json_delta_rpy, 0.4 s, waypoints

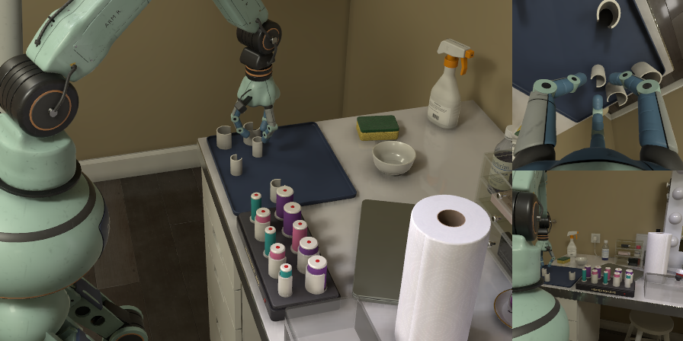R 434 228 68, -1 0 -100, -36 93 0, 38, tips 0 -27 146, 24 14 146, -23 13 147. Base. Camera 88 -1325 1101, 17 79 -58, 98 -22 0

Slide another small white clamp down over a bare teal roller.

{"arm": {"position": {"x": -1.4, "y": -0.2, "z": -32.1}, "grip": 0.20, "thumb": {"thumb_x": 0.0, "thumb_y": 4.0, "thumb_z": 0.0}, "index": {"index_x": -4.0, "index_y": -2.0, "index_z": 0.0}, "middle": {"middle_x": 5.5, "middle_y": -3.3, "middle_z": 0.1}}}
